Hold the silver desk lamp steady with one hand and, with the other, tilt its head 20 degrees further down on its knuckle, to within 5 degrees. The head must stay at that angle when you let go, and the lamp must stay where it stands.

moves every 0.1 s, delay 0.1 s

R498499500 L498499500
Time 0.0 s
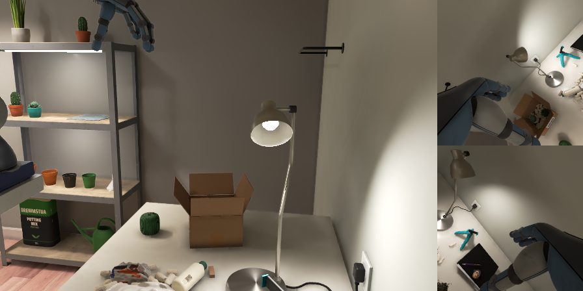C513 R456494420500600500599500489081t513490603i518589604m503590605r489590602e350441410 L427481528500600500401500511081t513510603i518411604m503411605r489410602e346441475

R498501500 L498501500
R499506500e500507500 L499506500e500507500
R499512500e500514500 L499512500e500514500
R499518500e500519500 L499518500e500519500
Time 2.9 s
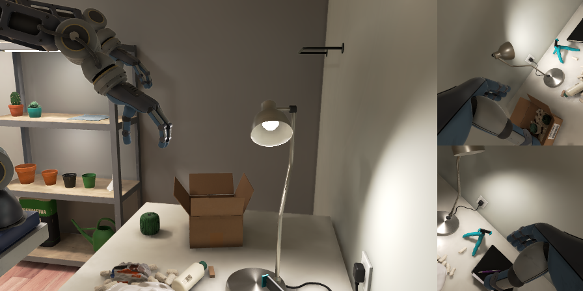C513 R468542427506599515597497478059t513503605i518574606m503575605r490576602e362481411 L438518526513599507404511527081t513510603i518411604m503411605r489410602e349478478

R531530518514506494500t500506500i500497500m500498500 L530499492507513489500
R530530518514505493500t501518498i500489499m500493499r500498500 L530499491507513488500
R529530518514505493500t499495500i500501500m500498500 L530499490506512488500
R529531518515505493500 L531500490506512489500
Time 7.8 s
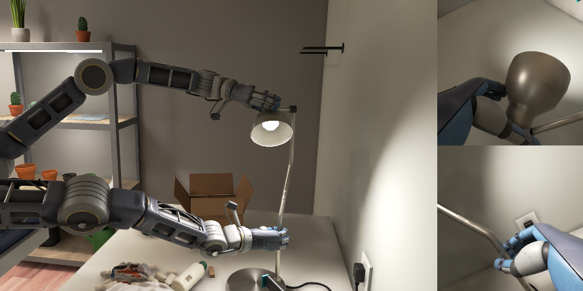C513 R545616483556518581583500444010t513527605i518549605m503549606r490549602e430575429 L536532499590543500488524596081t513510603i518411604m503411605r489410602e415511500

R499497499t500501500i500494500m500499500r500499500
Rt500504499i500496500m500498499r500498499
Rt502518493i499493496m500495497r500496498
R498498500t504531486i499486492m500491495r501495498 L499499500
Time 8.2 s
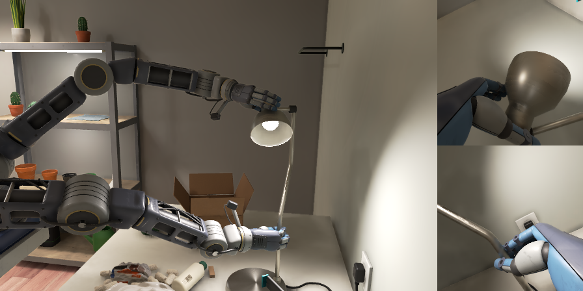C513 R545615483556518581583500444007t512527606i518546606m503547606r489548603e430575429 L536532499590543500488524596081t513510603i518411604m503411605r489410602e415511500

Rt505538479i499481489m501488494r501494497
Rt505536480r501493497 Lt500496501i500505501m500505500r500505500
hold
Rt505534481r501494497 Li500506501m500505500r500505500
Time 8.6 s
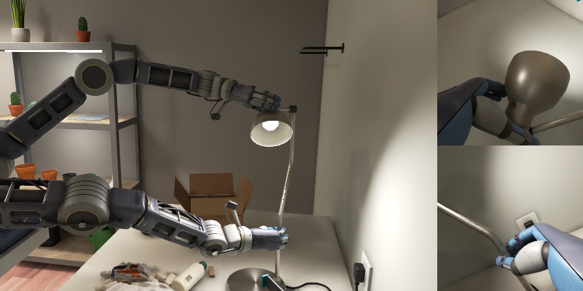C513 R545615483556518581583500444002t513531604i517544605m504546605r489548602e430575430 L536532499590543500488524596081t513509604i518414605m503413605r489412602e415511500

R499498498501500500500r501493497 Lt500494500i500504500m500505500r500505500
Lt500494500i500501500m500505500r500505500
Rr501494498 Lm500505500r500505500
Lt500501500m500505500r500505500
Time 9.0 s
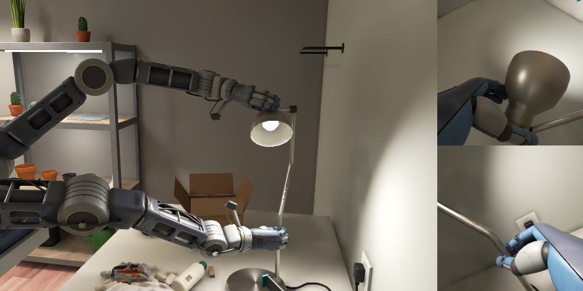C513 R545615483556518581583500444002t513531604i517544605m505546605r489548602e430575429 L536532499590543500488524596072t513502604i517415605m503420605r490419602e415511500

Lm500505500r500505500
Lm500505500r500505500
L498499499501500500500m500505500r500505500
Lm500505500r500505500
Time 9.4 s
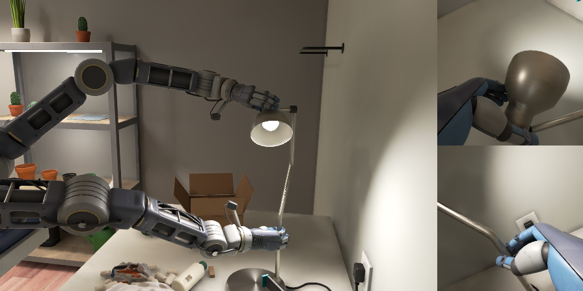C513 R545615483556518581583500444002t513531604i517544605m505546605r489548602e430575429 L536532499590543500488524596072t513504604i517415605m504425605r490425602e415511500

Lm500505500r500505500
Lm500505500r500505500
Lm500505500r500505500
Lm500505500r500505500
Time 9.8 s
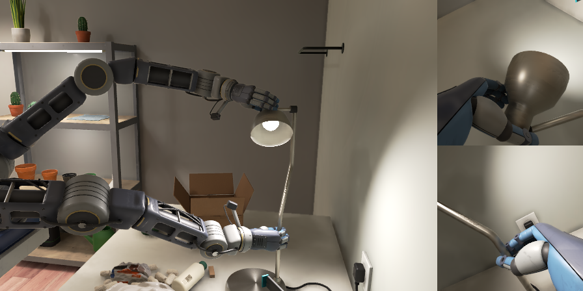C513 R545615483556518581582500443002t513531604i517544605m505546605r489548602e430575429 L536532499590543500488524596069t513505604i517415605m504431605r490431602e415511500

Lm500505500r500505500
Lm500502500r500505500
Lt500485502i500509502m500503499r500496500
R498498500 Lt501470500i500518502m500507498
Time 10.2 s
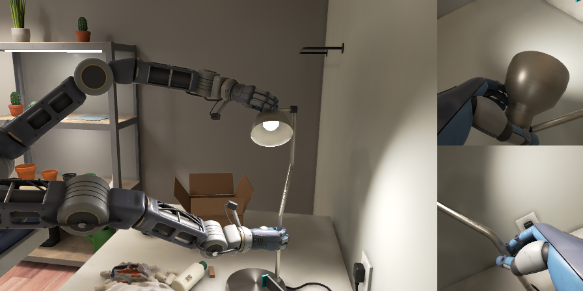C513 R545615483556518581582500443002t513531604i517544605m505546605r489548602e430575429 L536532499590543500488524596065t513503605i517416605m503434605r490436602e415511500

Lt502459496i500524501m500511497
Lt501463495i500524501
R499500500 L499499498504500500500t499466494i501527500m501509498r500501500
R499502501 L499500497508500500500t499469493i501530499r500503500
